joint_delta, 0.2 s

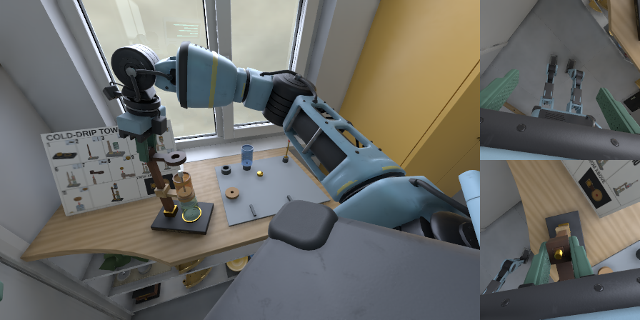R joints 132 35 -89 86 -80 87 16, 585 -167 279, 20 16 -97, 59 -81 0, 26. L joints 130 27 -62 114 -62 115 -84, 350 105 351, 0 0 -100, 0 -100 0, 110. Torso joints 423. Base. Head -48 36. Camera 164 -65 516, 54 -60 -59, -74 -67 0

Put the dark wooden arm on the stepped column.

R498501500499499498498474 L500500500499500500500500 B500500500
